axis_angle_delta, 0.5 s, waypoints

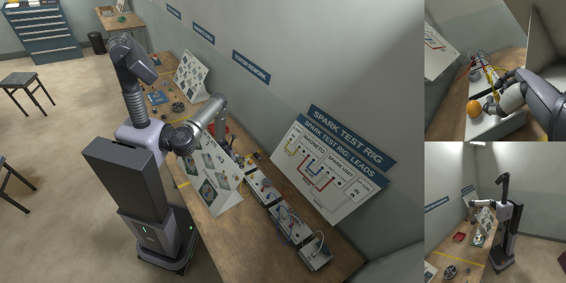R 286 -426 72, 9 -92 -37, -99 -10 2, 14, tips 14 21 91, 14 58 92, 5 37 61, -8 34 55. Base. Camera -432 -428 986, 66 19 -73, 30 -95 3

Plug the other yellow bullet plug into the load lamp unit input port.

position: -0.2 2.5 3.4; rotation: -0.98 -0.22 0.03 0.1; gripper: 1.3; thumb: 0.0 0.0 -0.1; index: 0.0 -0.1 0.0; middle: 0.0 0.0 0.1; ring: 0.0 0.0 0.0
base: 0.0 0.0 0.0
